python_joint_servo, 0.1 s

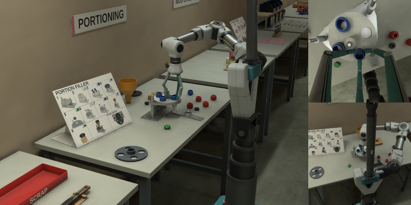R joints 117 37 -108 109 -75 81 33, 451 -75 119, 1 0 -100, -82 -57 0, 31, tips 0 -23 199, 19 11 200, -19 11 199. Torso joints 298. Base. Camera -580 1940 900, 47 -81 -34, -87 -50 0
arm.servo_j([2.041, 0.650, -1.884, 1.909, -1.310, 1.411, 0.580])
arm.gripper.move(0.031)
arm.move_thumb(0.000, -0.023, 0.199)
arm.move_index(0.019, 0.011, 0.200)
arm.move_middle(-0.019, 0.011, 0.199)
torso.move(0.298)
base.move(0.000, 0.000, 0.000)

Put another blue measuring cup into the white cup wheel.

arm.servo_j([2.036, 0.652, -1.882, 1.898, -1.299, 1.414, 0.567])
arm.gripper.move(0.017)
arm.move_thumb(0.000, -0.015, 0.197)
arm.move_index(0.007, 0.005, 0.196)
arm.move_middle(-0.008, 0.005, 0.195)
